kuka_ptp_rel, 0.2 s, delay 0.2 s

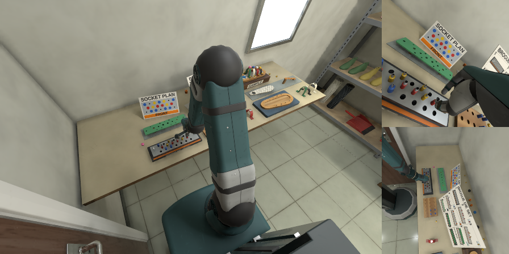R joints 6 30 135 -24 0, 507 -34 896, 3 0 -100, 99 -12 3, 9, tips 15 30 125, 15 64 126, 6 43 74. Torso joints 676. Base. Head -23 52. Camera 10 144 1621, 57 -24 -79, -38 -92 0

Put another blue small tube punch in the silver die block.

PTP_REL {A1 5.40, A2 1.43, A3 -3.69, A4 2.41, A5 0.53}
GRIP(8.5)
